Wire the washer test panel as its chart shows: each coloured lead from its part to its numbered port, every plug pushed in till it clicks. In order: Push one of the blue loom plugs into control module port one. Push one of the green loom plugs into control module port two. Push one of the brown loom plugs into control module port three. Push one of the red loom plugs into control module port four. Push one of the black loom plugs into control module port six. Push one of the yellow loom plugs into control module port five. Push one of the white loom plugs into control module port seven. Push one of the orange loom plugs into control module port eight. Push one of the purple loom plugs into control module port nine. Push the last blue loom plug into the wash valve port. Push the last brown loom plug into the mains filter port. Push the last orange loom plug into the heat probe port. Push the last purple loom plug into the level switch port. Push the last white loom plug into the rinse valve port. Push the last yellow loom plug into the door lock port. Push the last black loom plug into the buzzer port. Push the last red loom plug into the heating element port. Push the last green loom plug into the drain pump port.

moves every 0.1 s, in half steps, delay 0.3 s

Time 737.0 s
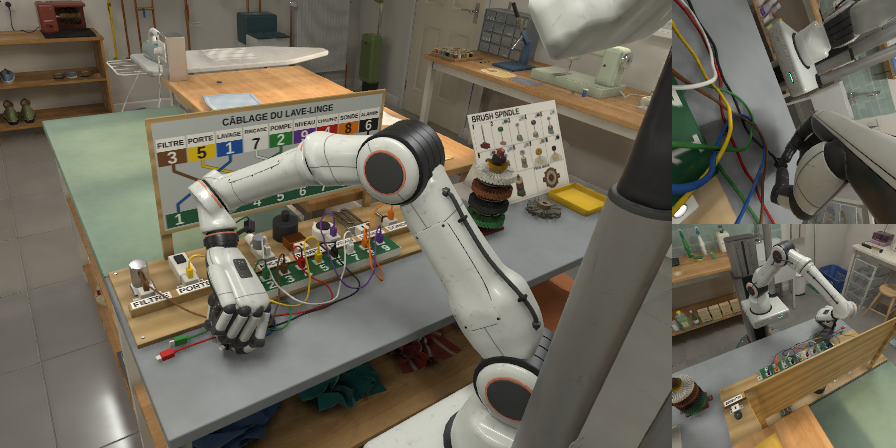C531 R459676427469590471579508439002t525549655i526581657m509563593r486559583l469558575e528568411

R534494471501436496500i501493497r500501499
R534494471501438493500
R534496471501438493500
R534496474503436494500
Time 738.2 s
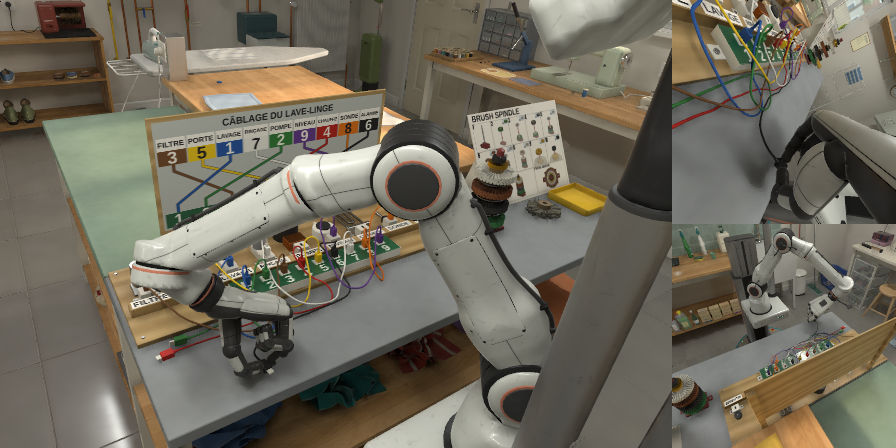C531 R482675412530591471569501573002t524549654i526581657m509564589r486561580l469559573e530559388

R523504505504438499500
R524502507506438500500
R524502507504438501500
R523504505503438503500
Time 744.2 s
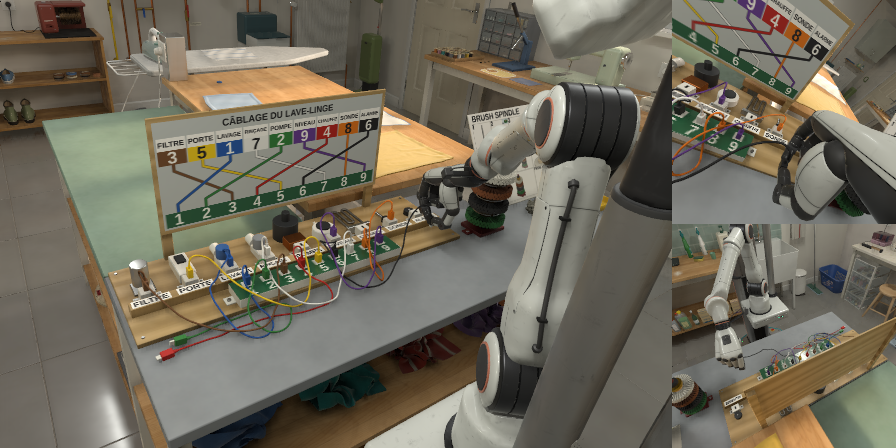C531 R569654525491600501460496592001t522550654i526581657m509564589r486561580l469559572e581548403

R507502602499494510500
R501516585499496507500
R492530562503498503500
R488538544504500501500
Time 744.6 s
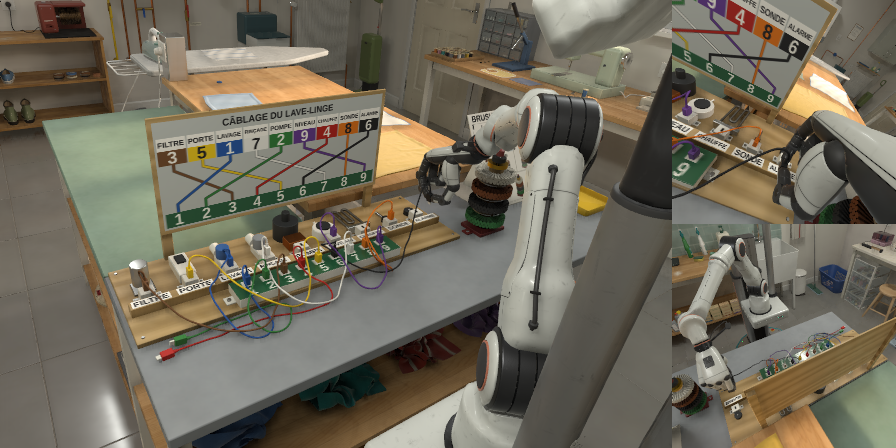C531 R572652551484599496452496588001t522550654i526581657m509564589r486561580l469559572e586560429

R489522520
R494504503
R499496496
Rt504520490i504480488m500500499r500501499l500501499
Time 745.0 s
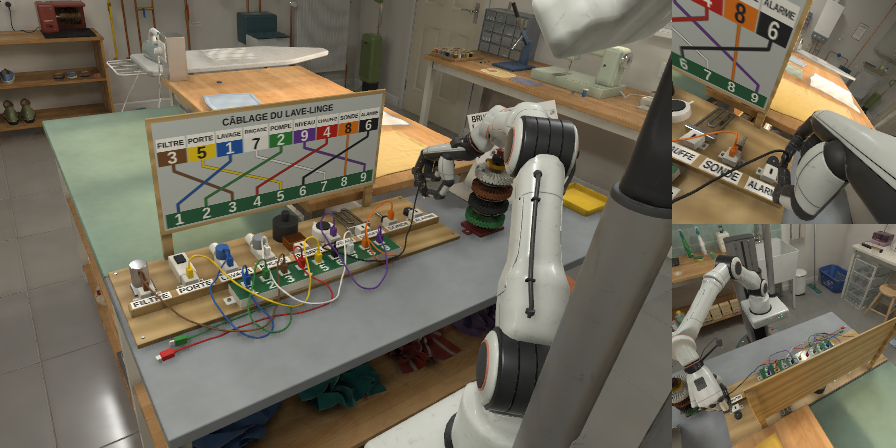C531 R572659566481598494450496586001t522550654i526581657m509564589r486561580l469559572e588573445

Rt503516493i503484491m500501497r500501497l500501498
Rt503511495i502488493
Ri502489494m500500499r500500499l501500500
Rm500499501r500500501
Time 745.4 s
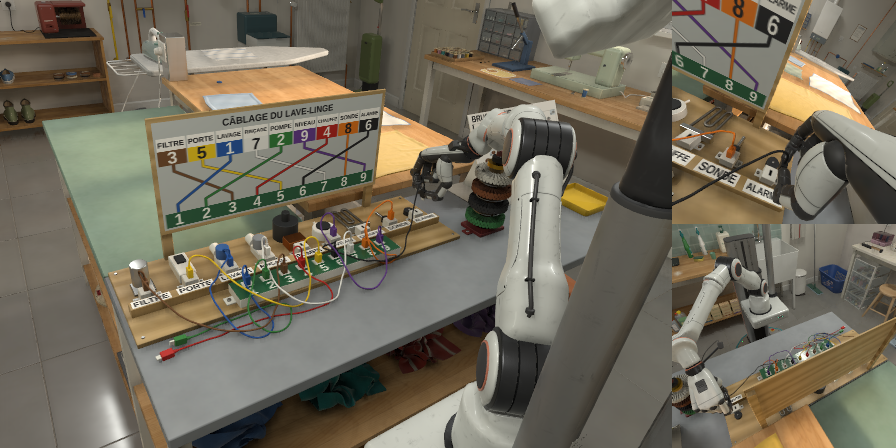C531 R571660567481598495450495587001t522550654i526581657m509564589r486561580l469559572e588573445

R497498497
R496496496
hold
hold
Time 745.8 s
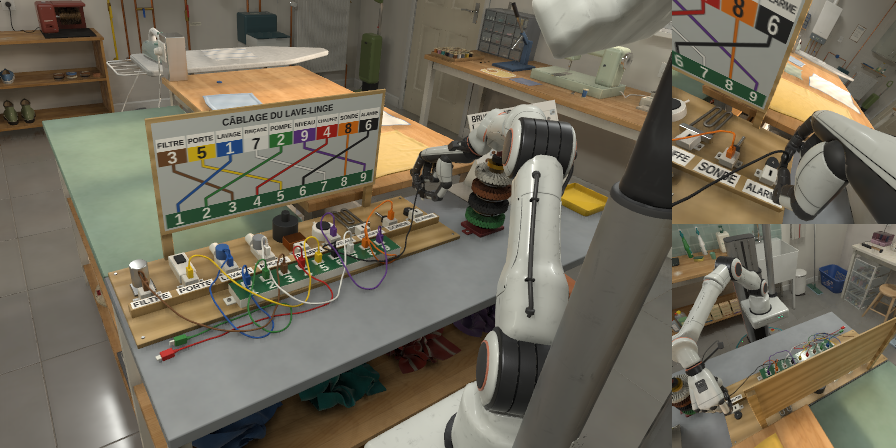C531 R571660567481598495450494587002t522549654i526581657m510564587r486562578l468560571e588573445

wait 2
Rm500500501l501500501
hold
R496512499499502501500
R490534499497504503500
R489544500496504504500t502512495i502487493
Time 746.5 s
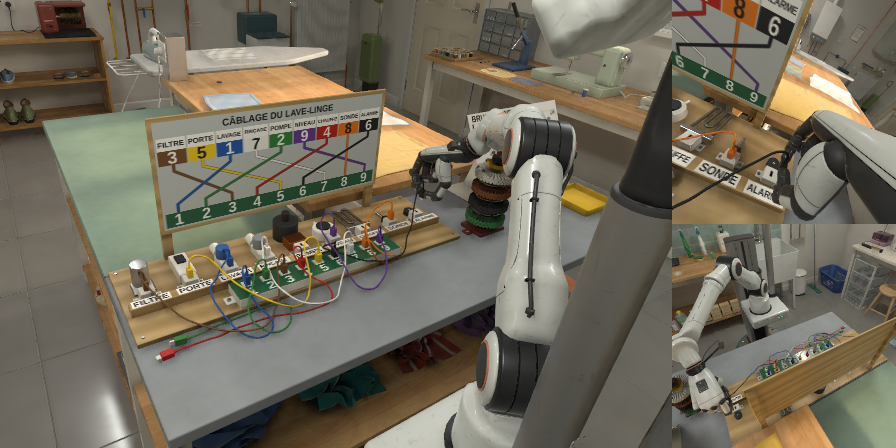C531 R571660566481598495450494587002t522549654i526581657m510564588r486562579l469560571e588573444

R494534500497504503500i502489494
R497522500t502511495
R497514500
R499508501
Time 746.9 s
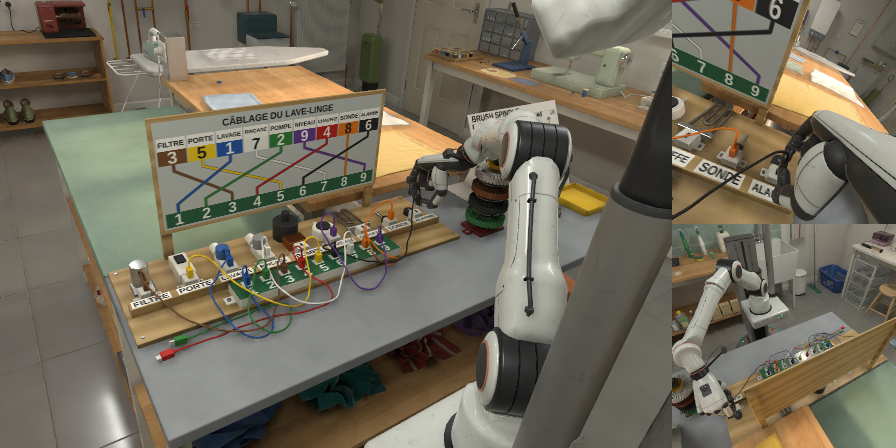C531 R569667567478597493453496588002t522549654i526581657m509564588r486562579l469560572e588575446

R499508499
R499510496
R500512494t503512495i502488493
R500512494t503515494i502485492r499500500
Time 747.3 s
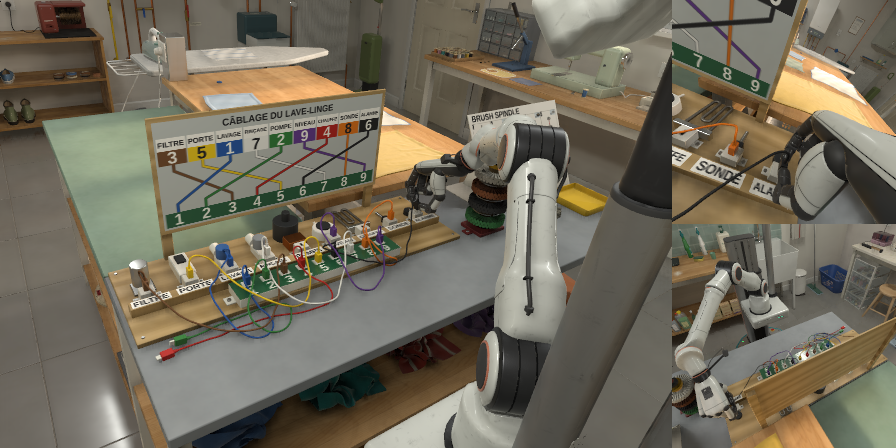C531 R568670567478597493453496588002t522549654i526581657m509564588r486562579l469560572e588576448

Rt503517493i502483491
R499510496t503519491i503481489
Rt504522490i505478488
Rt504524489i504476486
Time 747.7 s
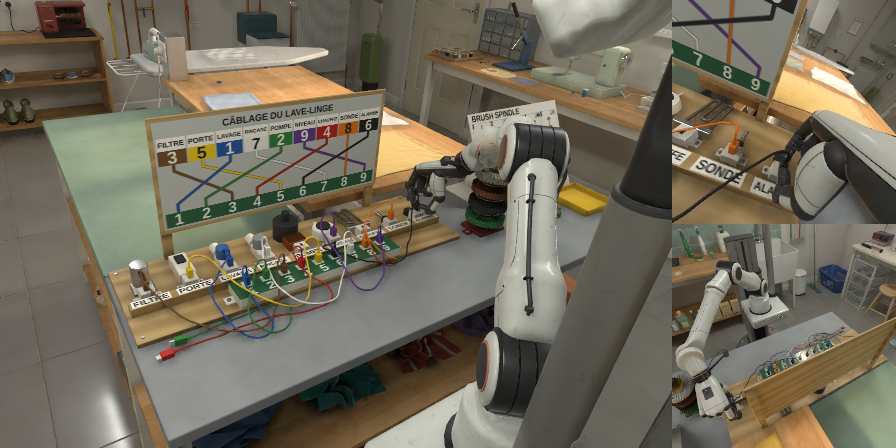C531 R568671567478597494453495588002t522550654i526581656m509564588r485562579l469560572e588576448

R499508496t504524489i501477486
hold
hold
R503508497499502504500
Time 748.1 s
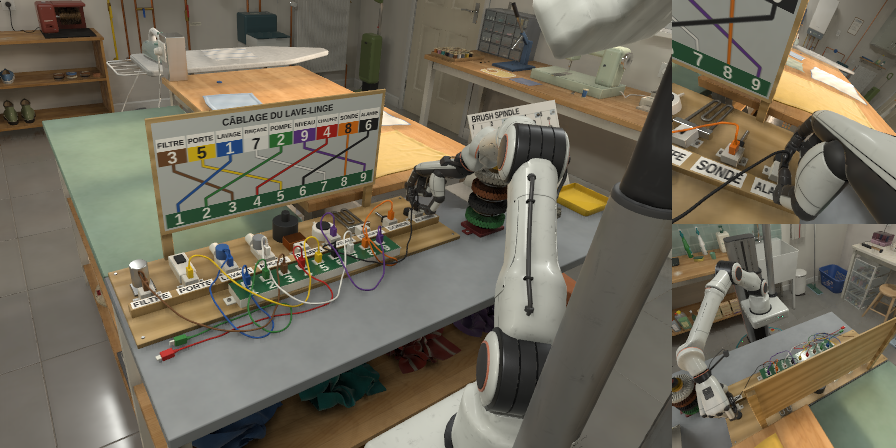C531 R568671567478597494453495588001t521550654i526581657m509564588r485562579l469560572e588576448

R503510497497504506500
R503514497
R501518496499502501500
R501524496
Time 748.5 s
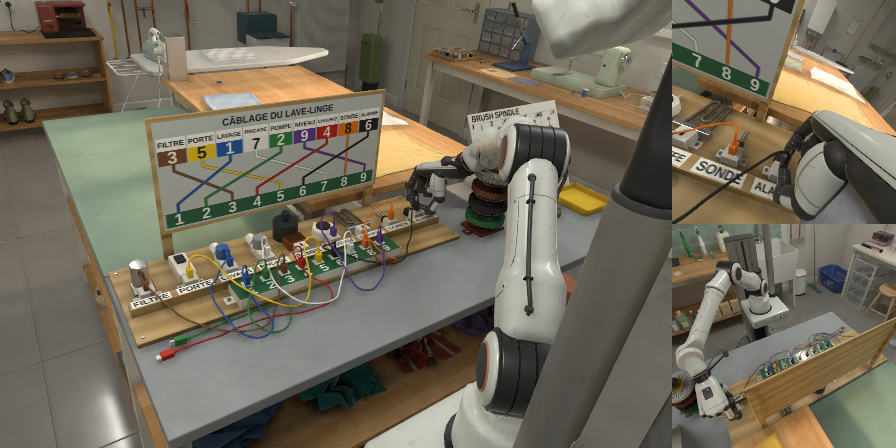C531 R568671567476597493455495589001t521550654i527581657m509564588r485562579l469560572e588577448

R501528496
R500526497
R500528494
R500530494
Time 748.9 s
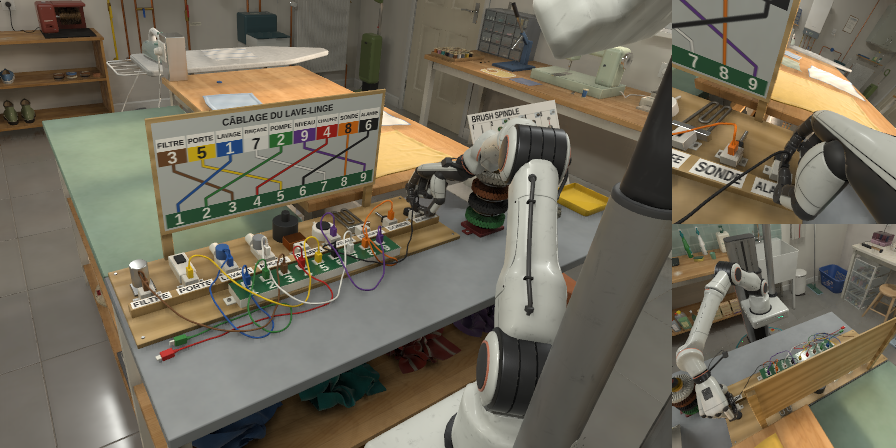C531 R568672567474596493456495590001t521550653i527581657m509564588r485562579l469560572e589577448

hold
hold
R500514497497498500500t503512495i502487494
R499500499t500500501i500499500l500500501
R499496499t500499500i500501500l500500501
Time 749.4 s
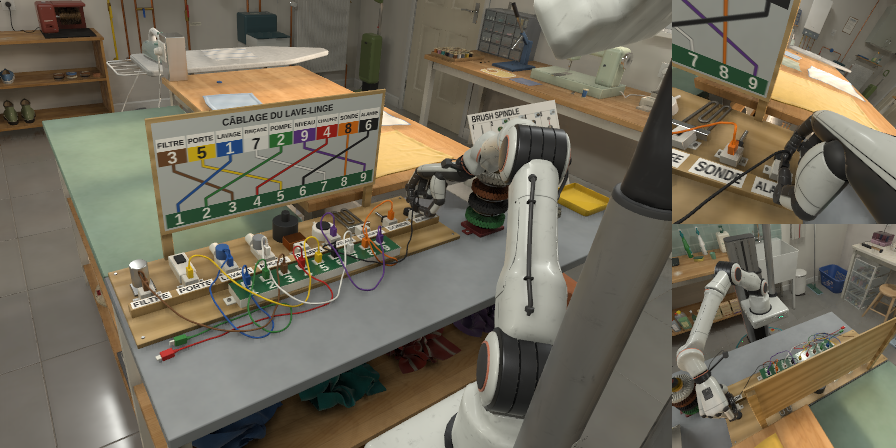C531 R568673567475596494456494590001t521550653i527581656m509564588r485562579l469560572e589577448

R499494496t499498500i499502500l501500500
R500492497t500498499i500502499l501500500
R500488497t500498499i500502499
R500482497t501494500i499508500m500498506r501497504l501497503
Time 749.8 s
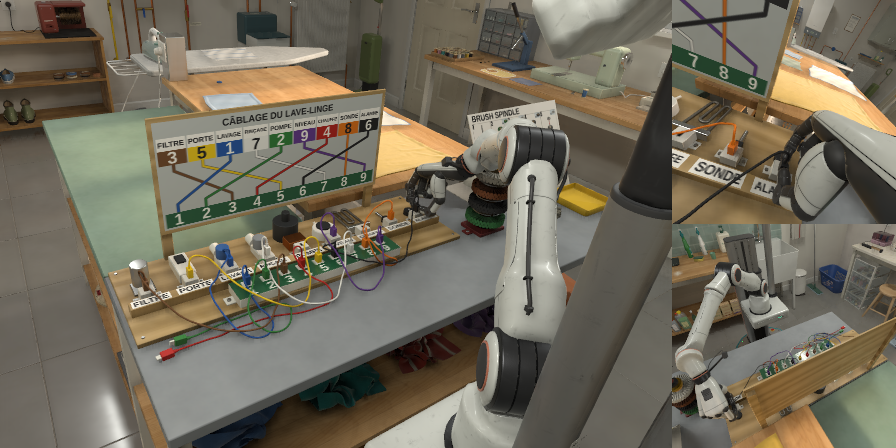C531 R568672567475596492455495589003t522548654i527582657m509564588r485562579l468560572e589578449

R500470497t502495501m500497510r500498504l500498503
R500432497t502498501i498505500m499499512r500497509l501499506
R497400492500504500500t502500501i499501500m499500509r500499506l501499504
R485414463499514499500m500501506l502497505
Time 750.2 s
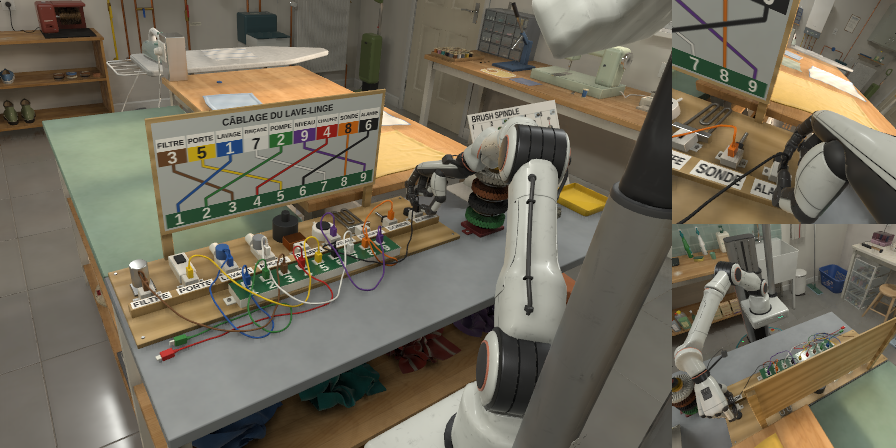C531 R568670567474596492455495589008t521545653i526586656m510563590r485561580l468559573e589577448

R471456433499524499500r500500503l501498505
R463484414499532499500m500500502r500500503l501499505
R461496406496534499500r500500503
R461502406496534499500r500500503
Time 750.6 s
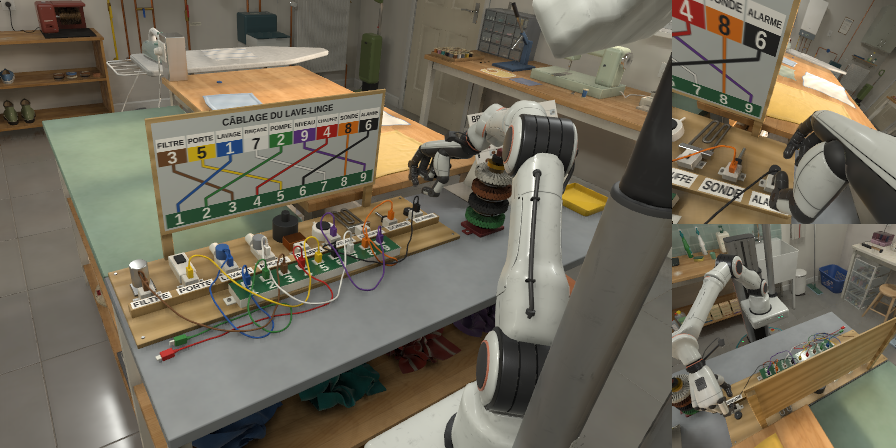C531 R567654564474596493460496591013t524542654i525591657m509562603r486558588l469556579e587569441

R461504409496534496500m500500501r500499502
R463502414496532496500
R468502427496526499500
R474502438496522499500
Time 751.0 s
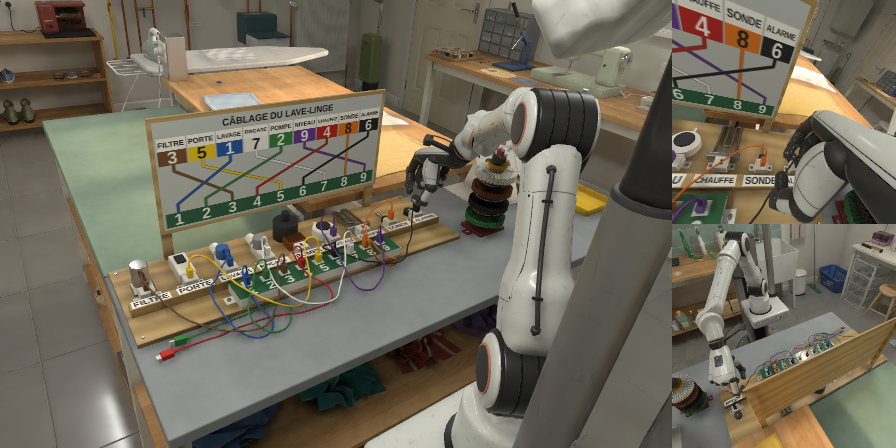C531 R559652545473596499485497599012t524542654i525591657m509562605r486558592l470555584e580553418

R478502445494520497500
R477502447497520497500
R478502448497520497500
R478502448496518499500
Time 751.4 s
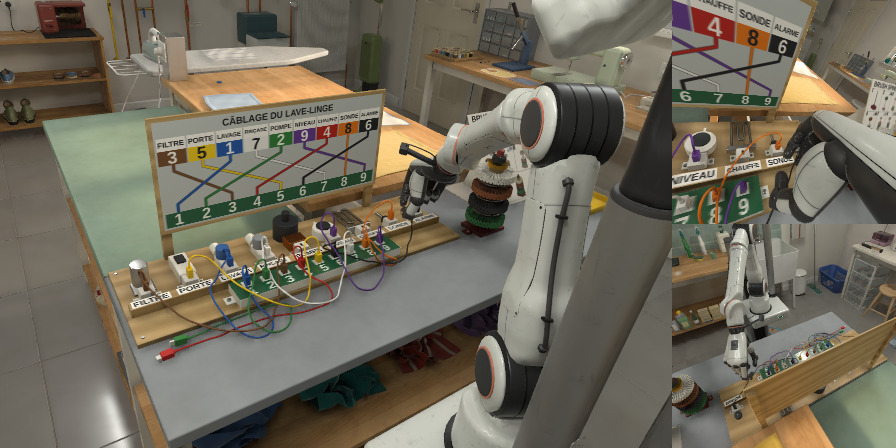C531 R552653529474596504508498600012t524542654i525591657m509562605r486557593l470555584e577547400

R478502451496518499500
R478502451497520497500
R472502445497524497500
R465502438494526497500
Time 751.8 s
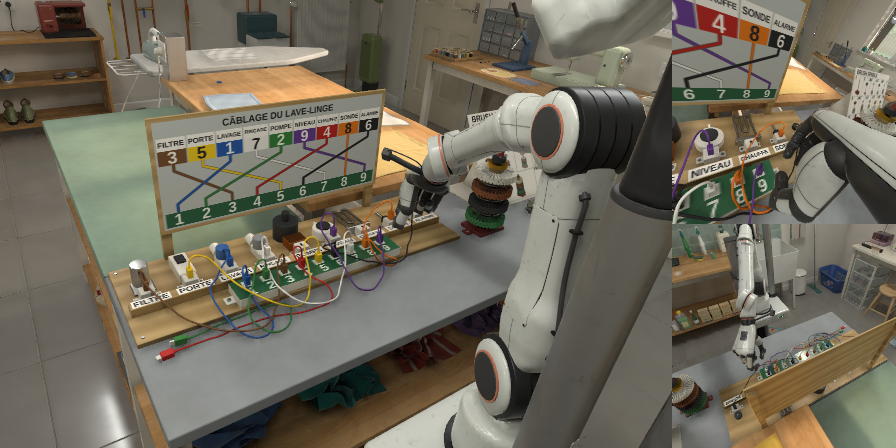C531 R547653519475597506521499598012t524542654i525591657m509562605r486557593l470555584e577545389

R460502435494528497500
R443504433493534496500
R423508433490542496500
R409510433487546496500
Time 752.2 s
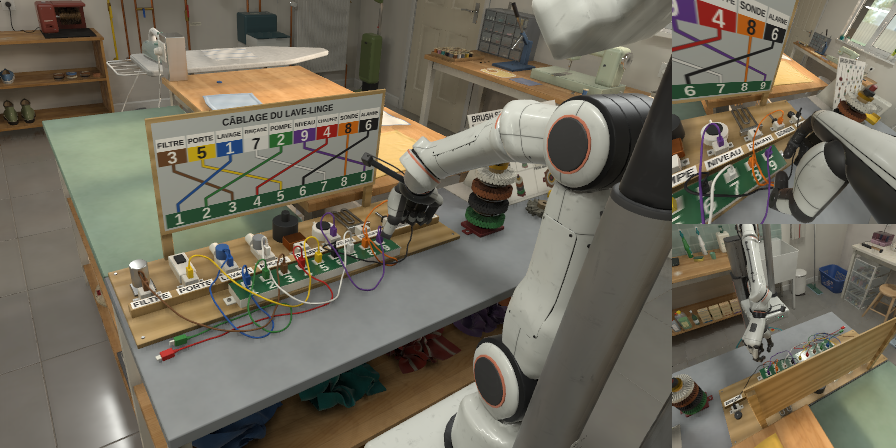C531 R540653506477597509540501592012t524542654i525591657m509562605r486557593l470555584e579545381

R403510431486546495500
R403510431483544495500
R401512429483546495500
R403512431484546496500
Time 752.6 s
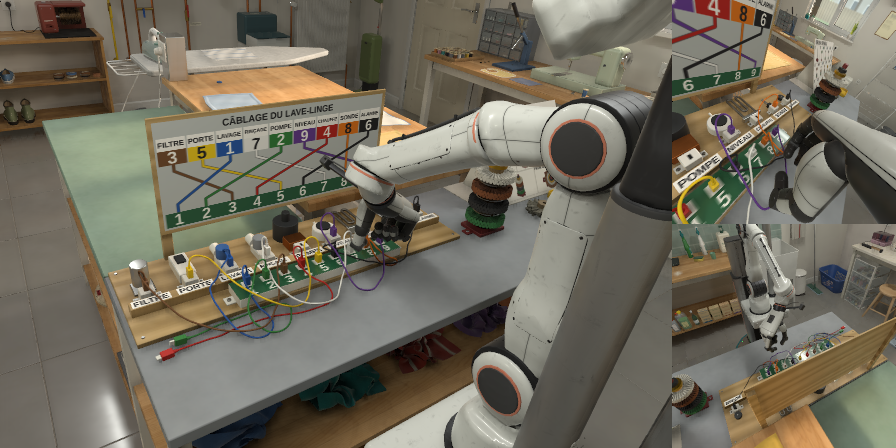C531 R528654493481598511563503578012t524542654i525591657m509562605r486557593l470555584e576545383

R403510431486546497500
R403510431484546499500
R406512431483544500500
R407510432485544504500
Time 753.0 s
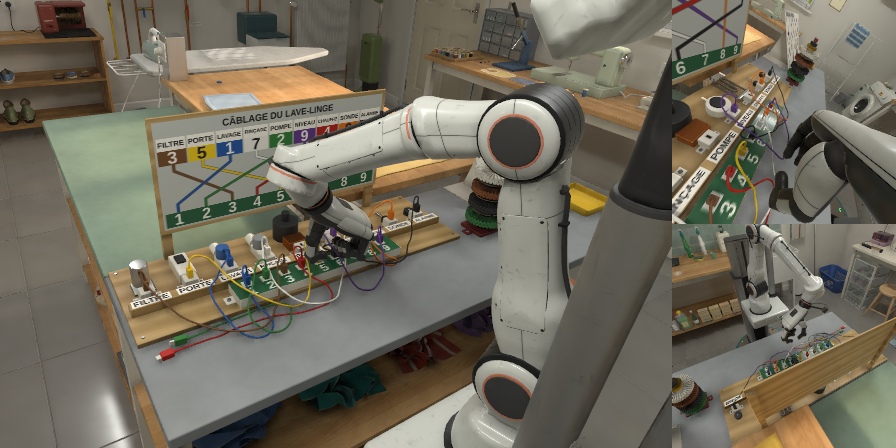C531 R507656477489599508586505551012t524542654i525591657m509562605r486557593l470555584e560548394

R406510431485546507500
R407510432486546509500
R406510431486546509500
R404508429486546509500
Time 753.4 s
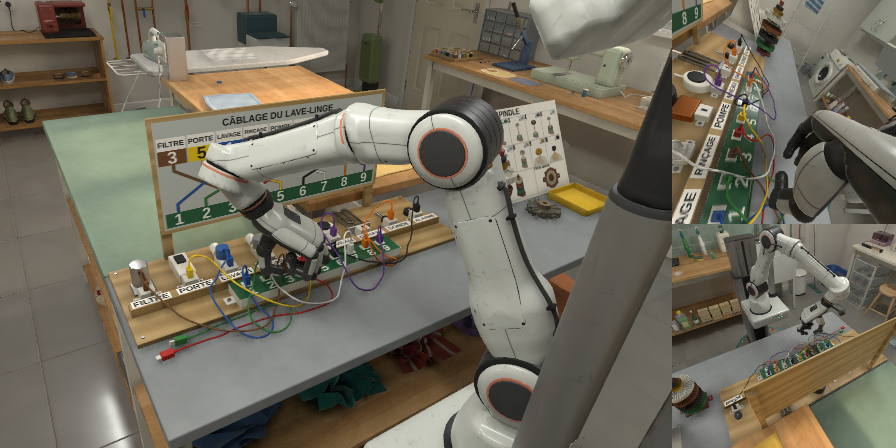C531 R486659462493600502598507517012t524543654i525591657m509562605r486557593l470555584e541556401

R406508431486546509500
R409510433485544510500
R409512433485544513500
R417520439482544516500
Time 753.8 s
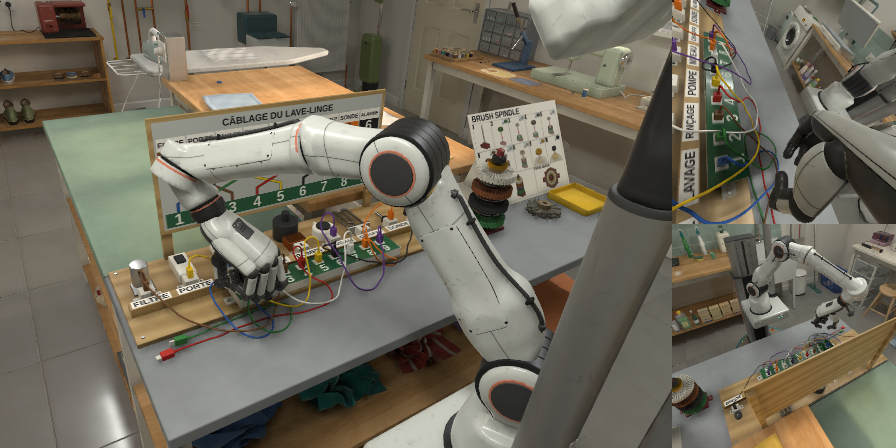C531 R463661445488599498596511476012t524543654i525591657m509562605r486557593l470555584e527566405

R430532449478540523500
R439542454474540530500
R449544461471538533500
R466530475479526527500
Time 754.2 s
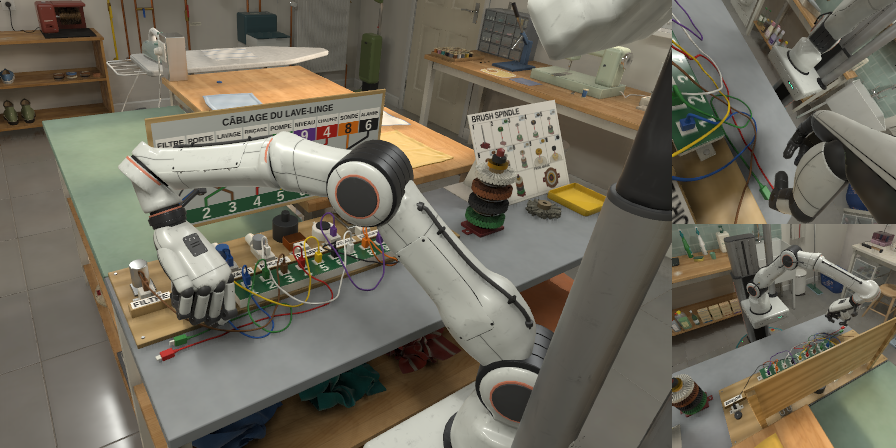C531 R445663432482598494584512448012t524543654i525591657m509562605r486557593l470555584e518575407

hold
R500496500496502507500
hold
hold
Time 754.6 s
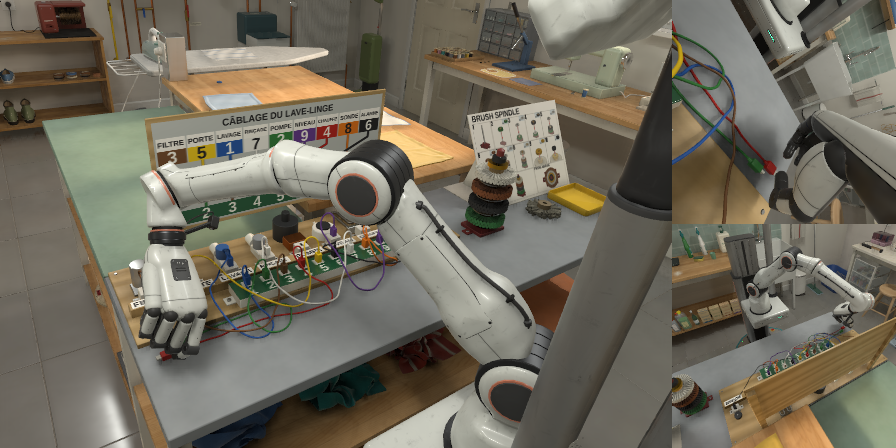C531 R430673422462591485562513423012t524543654i525591657m509562606r486557593l470555584e519575410

hold
hold
hold
R504500499
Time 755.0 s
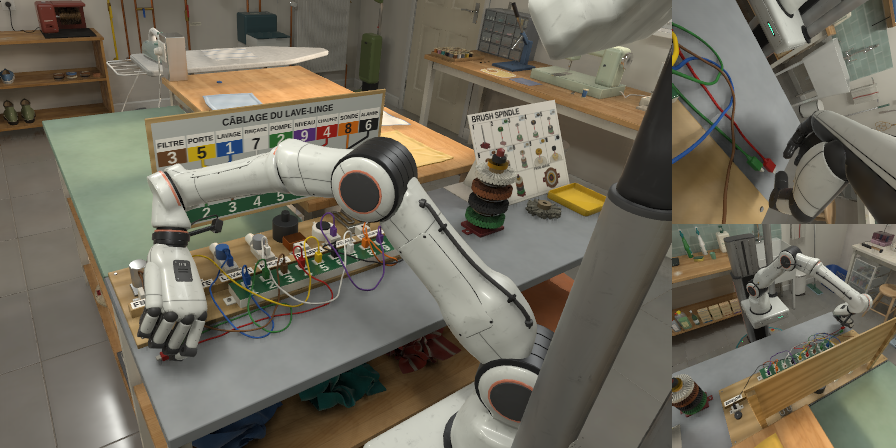C531 R430673422459590484561514422012t524543654i525591657m509562606r486557593l470555584e520574410

hold
R503498500
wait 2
R499514496501500501500
R494530492503500503500
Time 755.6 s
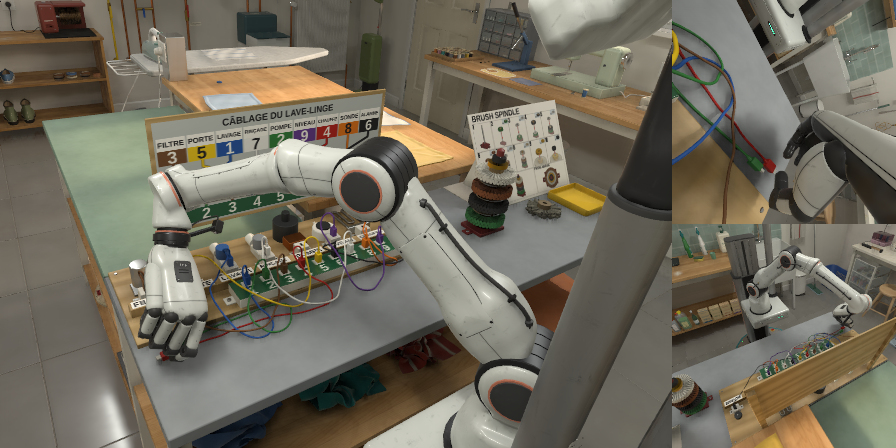C531 R430673422459590484561514422012t524543654i525591657m509562606r486557593l470555584e520574410

R496532493
R501522496t500503500i500497500
R511512494t500505500i500495500
R520506488i500495500
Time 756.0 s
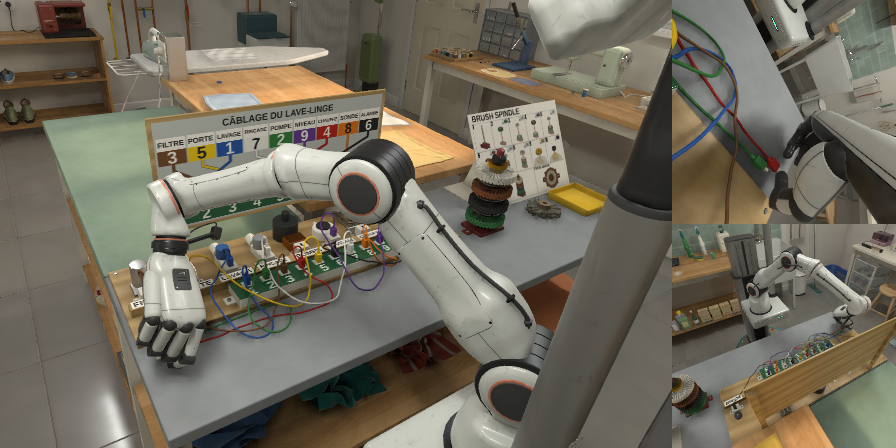C531 R429678421458590485561515422012t524543654i525591657m509562606r486557593l470555584e519575410

R521502487t500498500i500495500
R517500486i500496500
R510500490i500496501
Ri500496501
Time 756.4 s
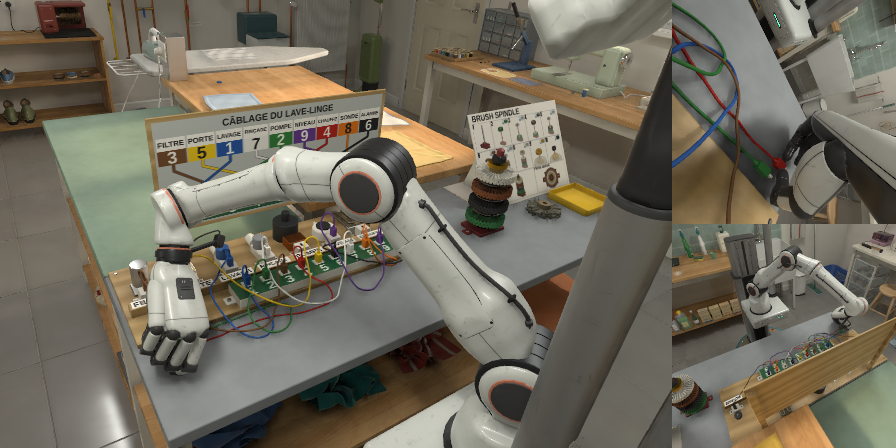C531 R431680419458589485560516422005t524547654i525585656m509562605r486557593l470555584e519574409

Ri500496501
R500500500i500495500
Ri500495500
Rt500504500i500499500
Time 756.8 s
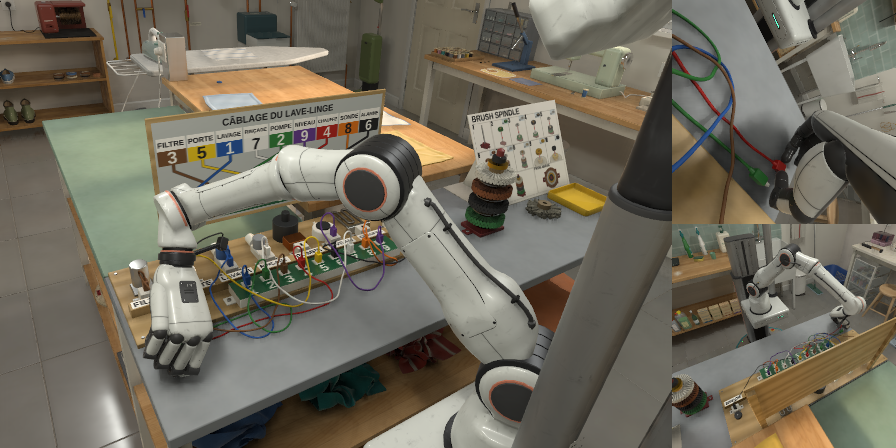C531 R433680417458589485560515422006t524543654i526580657m509562605r486557593l470555584e521572408

Rt501507499i501498499m500500498r500500498l500501499
Rt501509498i501496497m500499495r500500496l501500496
R503498500t501508497i501494496r500500496l501501496
R508486497500490500500t500509497i501492496m500500495r500500496l501501496
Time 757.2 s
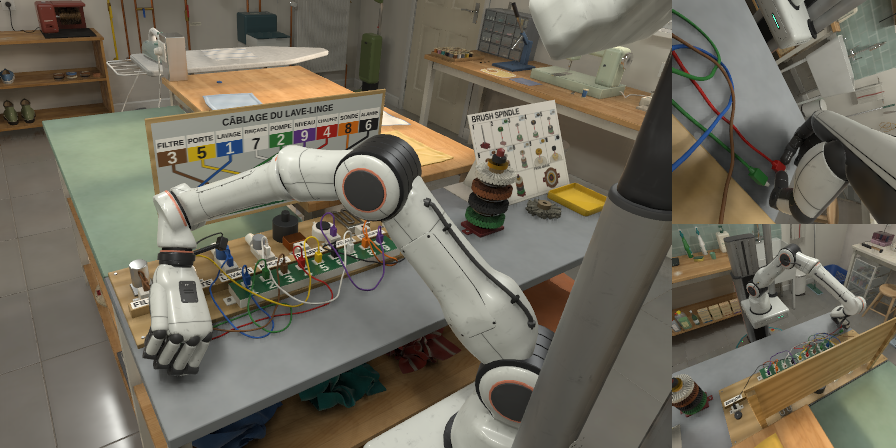C531 R433680417458589485560515422004t524544655i526577657m509561605r486557593l470555584e521572408

R517474491500478500500m500500495r500500496l501501496
R528476485500462497500t500507498i501493497r500501496
R535488481499448496500t501508497i501493496m500500496r500501496l500501497
R536494480497442494500m500500496r500501496l500501497
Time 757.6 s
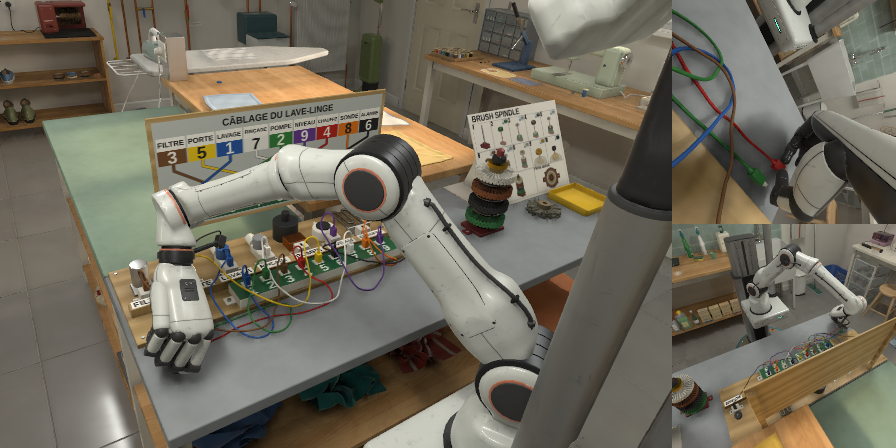C531 R434679417459589483565515425002t524546655i526577657m509561599r486557588l470556579e521572408

R539494480498440493500m500500496r500501496l500501497
R539494477500438494500m500501496l500501497
R539496477500440494500r499502498
R539496477501440493500
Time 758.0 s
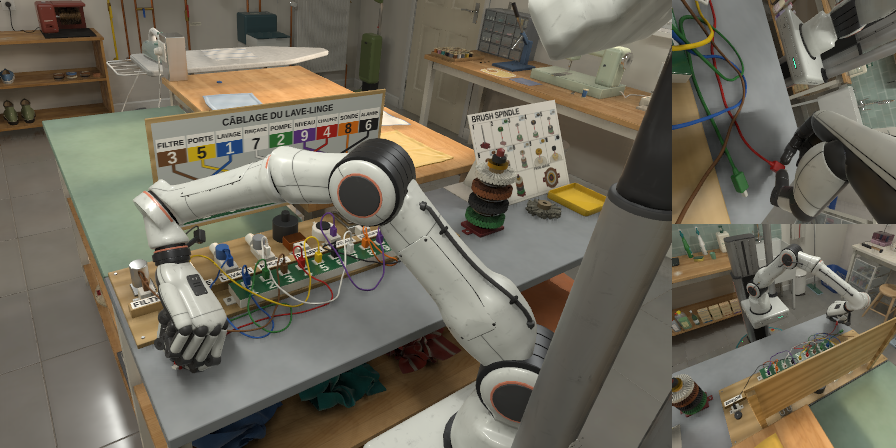C531 R440676413468590469586514450002t524546655i526577657m509561594r486558584l470558575e519573406

R541496478501440493500m500502498r499502498l500501499
R541494478501440493500
R539494480503440491500
R539494480504440493500
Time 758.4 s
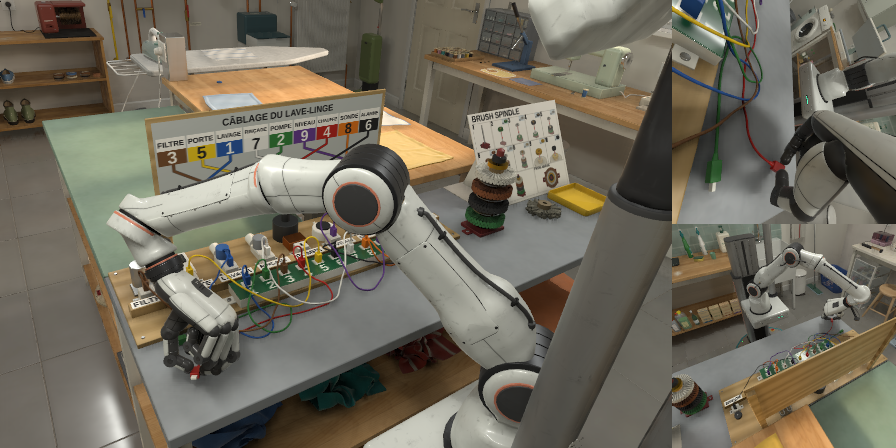C531 R450675408487590459599511494002t524546655i526577657m509562590r486560581l469559573e517573401

R539496482503440494500
R541498490504438496500
R540498497506438494500
R537500505506440494500
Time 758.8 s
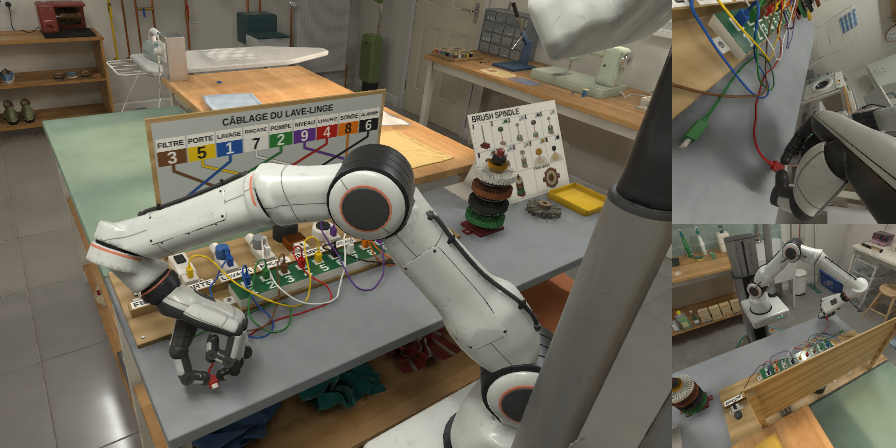C531 R461675403512591460590507543003t524546655i526577657m509564589r485560579l469560572e518570393

R535502509506440497500
R536502512506440497500
R537502514506440497500
R537502516507440498500
